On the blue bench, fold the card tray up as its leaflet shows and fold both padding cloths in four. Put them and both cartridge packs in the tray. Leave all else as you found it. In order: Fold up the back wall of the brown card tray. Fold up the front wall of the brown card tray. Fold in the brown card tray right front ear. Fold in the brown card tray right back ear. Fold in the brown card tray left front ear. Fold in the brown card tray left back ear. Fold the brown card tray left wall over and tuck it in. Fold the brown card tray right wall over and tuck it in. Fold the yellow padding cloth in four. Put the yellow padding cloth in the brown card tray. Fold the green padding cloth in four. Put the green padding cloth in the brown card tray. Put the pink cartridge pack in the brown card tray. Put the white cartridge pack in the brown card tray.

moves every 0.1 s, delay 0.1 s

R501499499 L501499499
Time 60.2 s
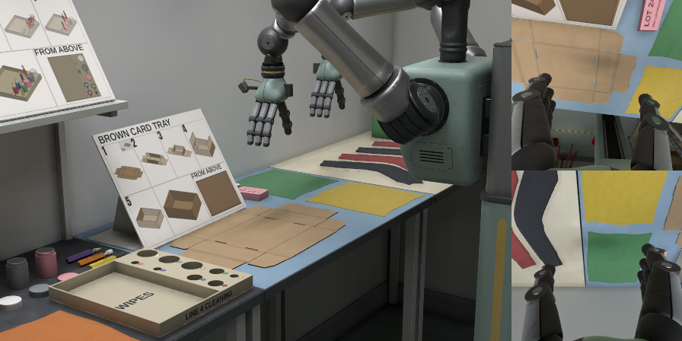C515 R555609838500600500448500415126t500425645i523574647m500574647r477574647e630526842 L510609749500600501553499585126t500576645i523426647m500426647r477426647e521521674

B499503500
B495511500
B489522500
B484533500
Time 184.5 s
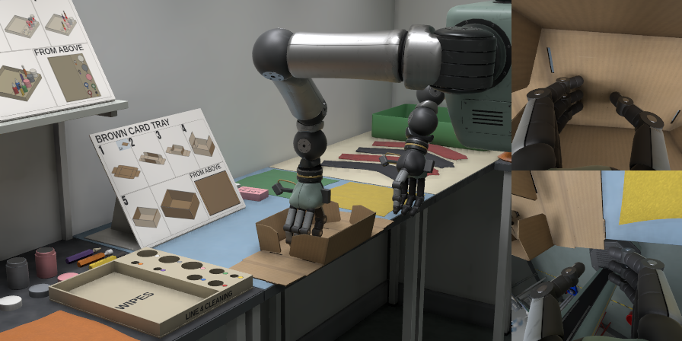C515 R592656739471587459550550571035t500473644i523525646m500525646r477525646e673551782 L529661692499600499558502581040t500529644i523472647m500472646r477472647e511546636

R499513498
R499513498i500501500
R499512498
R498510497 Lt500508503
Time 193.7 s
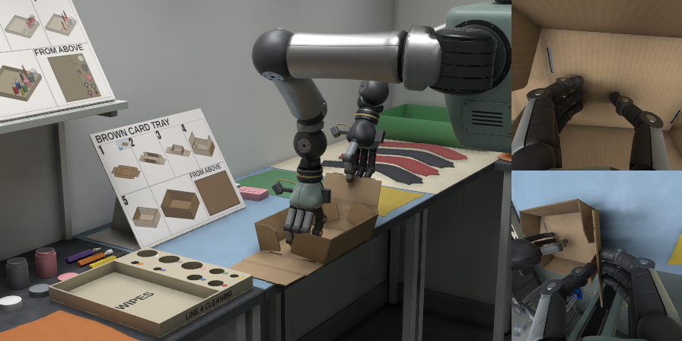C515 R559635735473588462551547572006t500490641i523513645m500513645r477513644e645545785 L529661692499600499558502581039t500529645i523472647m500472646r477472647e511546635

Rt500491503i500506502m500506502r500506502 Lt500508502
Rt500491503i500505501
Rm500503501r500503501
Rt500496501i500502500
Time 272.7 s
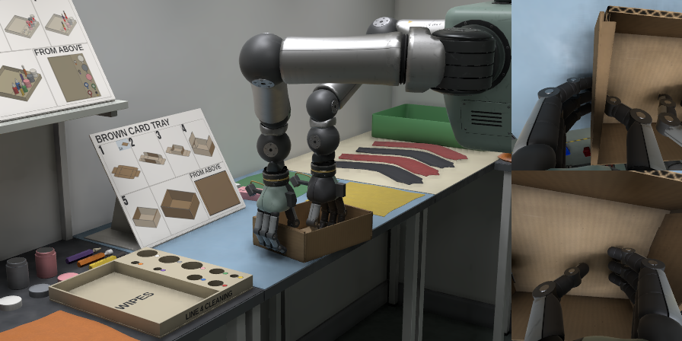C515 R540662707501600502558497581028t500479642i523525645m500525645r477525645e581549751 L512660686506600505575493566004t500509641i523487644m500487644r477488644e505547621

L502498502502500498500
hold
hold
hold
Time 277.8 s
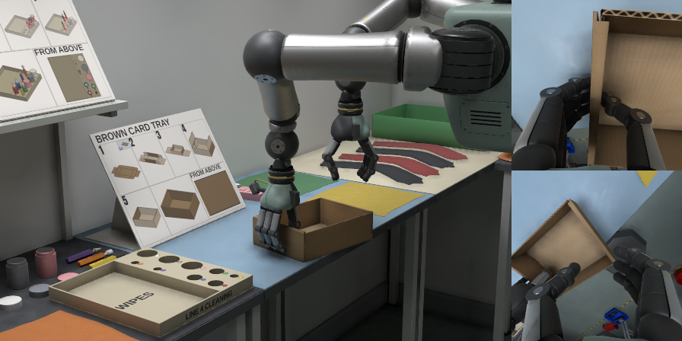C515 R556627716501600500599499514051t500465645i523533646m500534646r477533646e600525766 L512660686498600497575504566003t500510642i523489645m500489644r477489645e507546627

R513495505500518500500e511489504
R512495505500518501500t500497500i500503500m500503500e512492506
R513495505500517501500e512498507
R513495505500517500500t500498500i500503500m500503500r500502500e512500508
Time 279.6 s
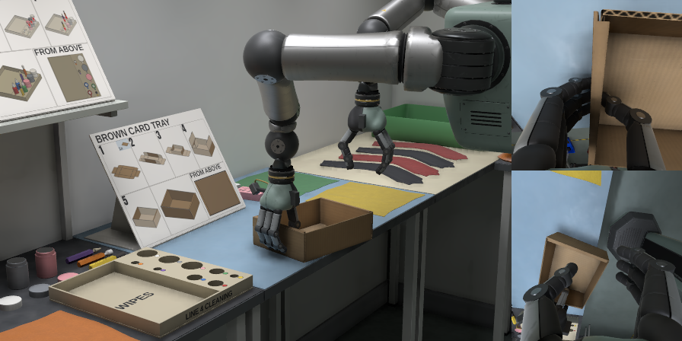C515 R566623721500600500594500465059t500461644i523538646m500538646r477537646e610521771 L512660686498600497575504566003t500510642i523489644m500489645r477490644e507546627

L490500513500496500500
L491500512500496500500
L491500512500497500500
L491500512500497501500
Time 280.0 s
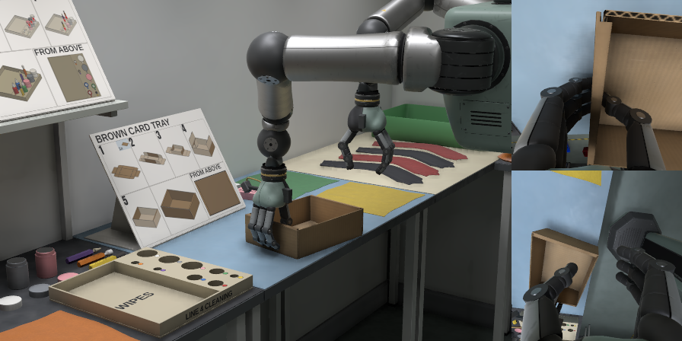C515 R566623721500600500594500465059t500461644i523538646m500538646r477537646e610521771 L508660692498600497571503570003t500510642i523489644m500489645r477489645e509547631

L490500512500496501500
L491500512500496500500t500479490
L491500513500496500500
L491500513501496500500
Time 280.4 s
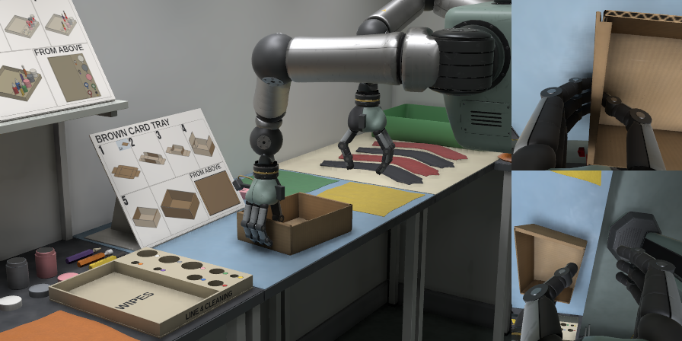C515 R566623721500600500594500465059t500461644i523538646m500538646r477537646e610521771 L503660698498600497568504574003t500510642i523490644m500489645r477489645e511549636

L491500512501496501500
L491500512500496501500
L491500512500497500500
L490500512500497500500
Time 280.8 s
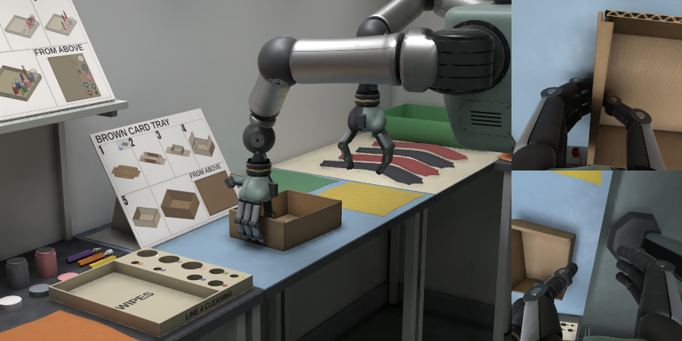C515 R566623721500600500594500465059t500461644i523538646m500538646r477537646e610521771 L499660703498600497563504577003t500510643i523490644m500489645r477489645e514550641

L490500512500496500500
L492500512500496500500
L495500507
L499500501500499501500
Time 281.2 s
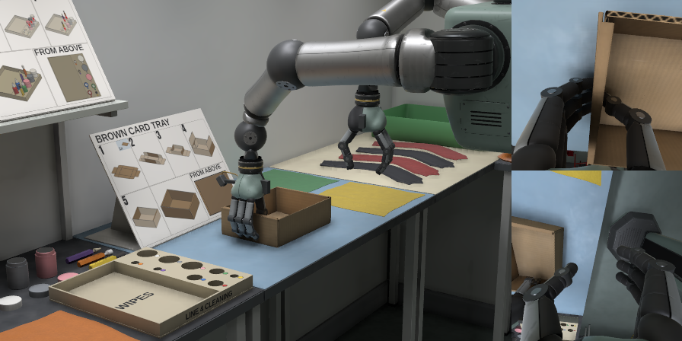C515 R566623721500600500594500465059t500461644i523538646m500538646r477537646e610521771 L495660709499600497559503580003t500510643i523490644m500489645r477489645e518553648

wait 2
Lt500482491i500514493m500514493r500516492
Lt500484493i500513494m500513494r500515493
Lt500492497i500507497m500507497r500508497
Lt500499500i500501500m500501500r500501500
Lt500501500i500499500m500499500r500499500
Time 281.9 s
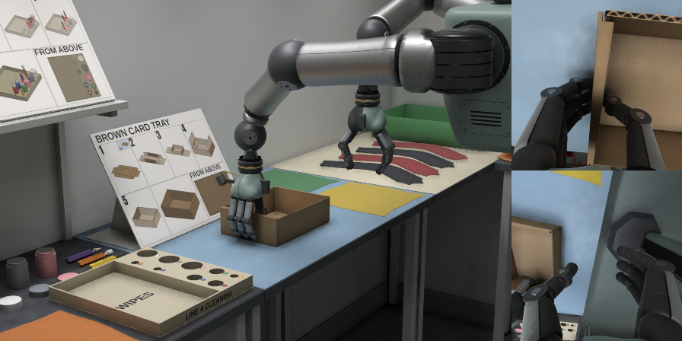C515 R566623721500600500594500465059t500461644i523538646m500538646r477537646e610521771 L495660709498600497559504581004t500511643i523489645m500489645r477489645e519553649

hold
Lt500500499i500499499m500499499r500499499
Lt500501500
Li500499500m500499500r500499500
Lt500501500r500499500
Lt500503499i500497500m500497500r500497500
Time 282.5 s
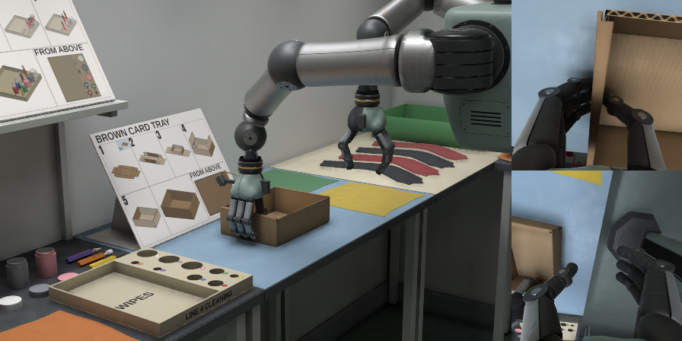C515 R566623721500600500594500465059t500461644i523538646m500538646r477537646e610521771 L495660709498600497559504581008t500513643i523487644m500487644r477487645e519553649

Lt500507501i500494501m500495501r500495501
Lt500508501m500494501r500495501
Lt500506502i500495502m500495502r500495502
Lt500506501i500495501m500495501r500495501
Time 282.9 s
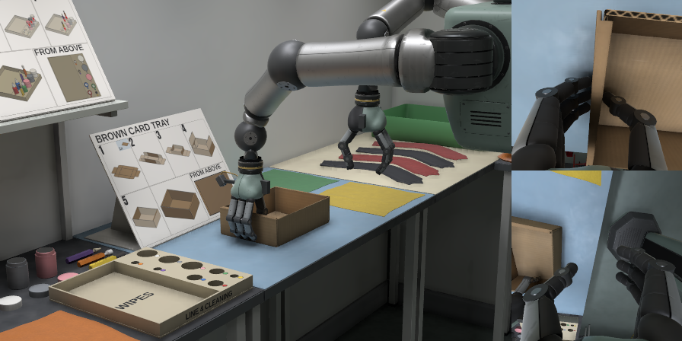C515 R566623721500600500594500465059t500461644i523538646m500538646r477537646e610521771 L495660709498600497559504581017t500518643i523483645m500483645r477483645e519553649

Lt500505501i500495501m500495501r500495501
Lr500496500
Li500497500
Lt500503500i500497500m500497500r500497500
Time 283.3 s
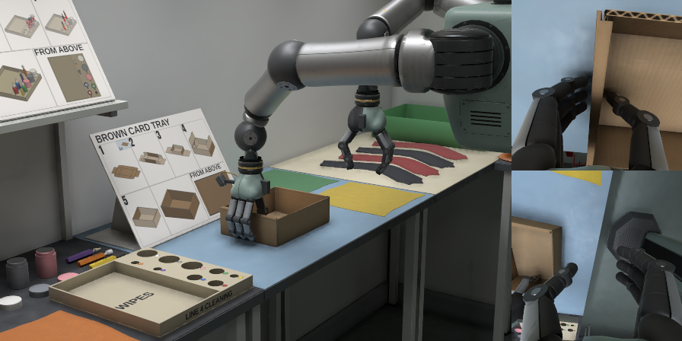C515 R566623721500600500594500465059t500461644i523538646m500538646r477537646e610521771 L495660709498600497559504581028t500524645i523478646m500478647r477478647e519553649

Lt500504500i500496500m500496500r500496500
Lt500504500
hold
L501495499t500502500i500498500m500498500r500498500
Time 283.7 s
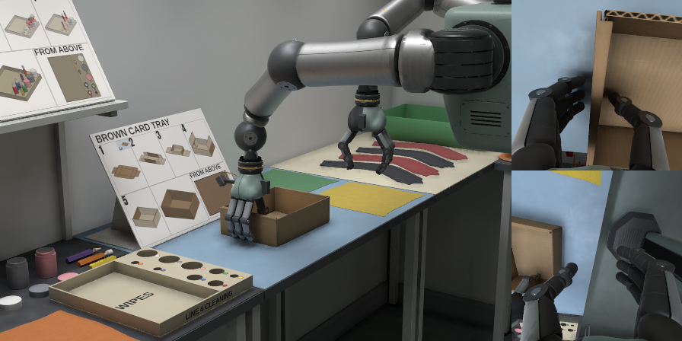C515 R566623721500600500594500465059t500461644i523538646m500538646r477537646e610521771 L495660709498600497559504581036t500528645i523474647m500474647r477473646e519553649

L501487499
L500480498t500501500
L500475498
L501473498
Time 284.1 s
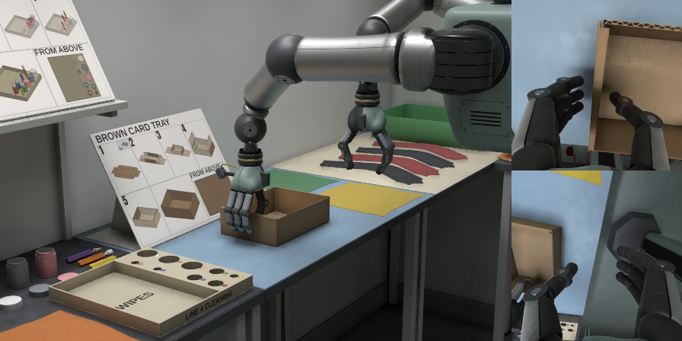C515 R566623721500600500594500465059t500461644i523538646m500538646r477537646e610521771 L495654709498600497559504581039t500529645i523472647m500472647r477472647e518550648

L501471499
L503472499500498500500t500502500i500498500m500498500r500498500
L505472499501495499500
L508471499502491499500t500504500i500497500m500497500r500497500
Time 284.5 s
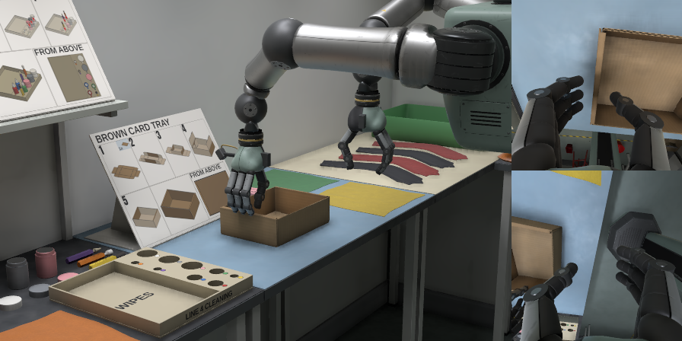C515 R566623721500600500594500465059t500461644i523538646m500538646r477537646e610521771 L495642709498600497557503582041t500530645i523471647m500471647r477471647e516542645

L512470500502487499500t500504500i500496500m500496500r500496500
L511477500501488499500t500504500e499486495
L506490499
L502498499
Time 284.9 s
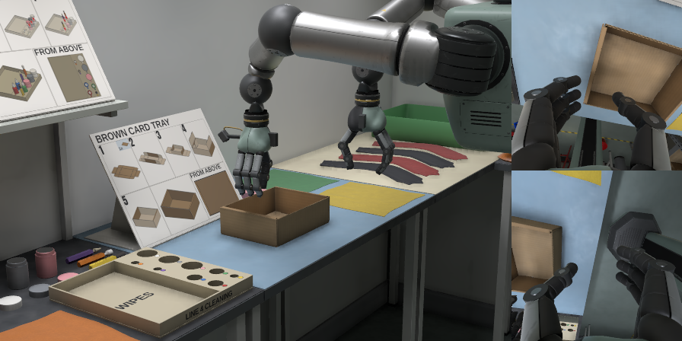C515 R566623721500600500594500465059t500461644i523538646m500538646r477537646e610521771 L499631710499600500543501590048t500534645i523468647m500468647r477468647e515535641

hold
hold
L509499494501492500500m500499500
L517498489501485500500t500501500i500499500r500499500e494498489
